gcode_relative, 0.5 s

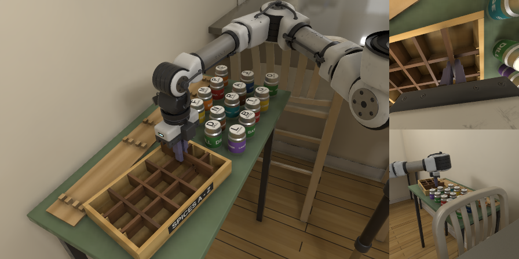R 643 135 59, 0 0 -100, -15 -99 0, 7. Base. Camera 297 578 585, 44 -65 -62, -86 -51 -7

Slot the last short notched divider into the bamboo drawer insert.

G91 G1 X0.3 Y-0.1 Z-12.6 A0.0 B0.0 C0.0 S0.1
